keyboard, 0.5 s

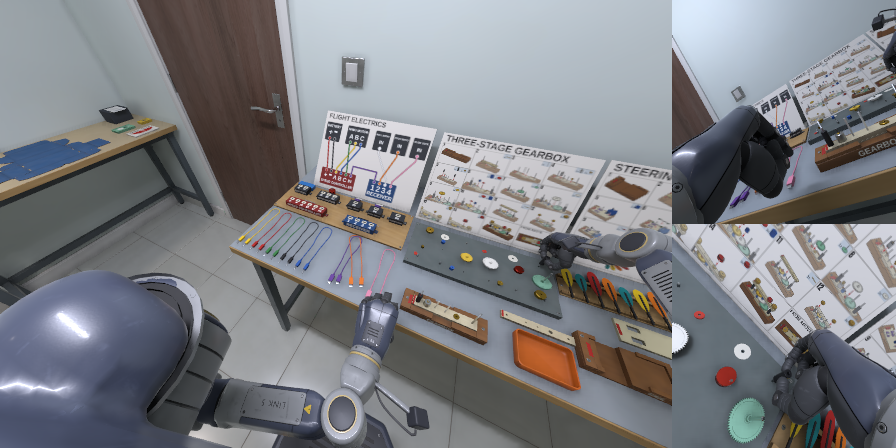R 601 534 385, 0 100 3, 21 -3 98, 1, tips 18 34 106, 19 56 108, 7 44 65, -10 41 58, -21 40 53. L 129 503 234, 39 65 66, -19 75 -63, 0, tips 21 -44 80, 18 -48 125, 6 -43 74, -10 -40 66, -22 -38 60. Base. Camera 573, 0 70 71, 100 0 0

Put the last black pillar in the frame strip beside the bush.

R> a10 r35 s6 e1 x1 little 0 1 -1
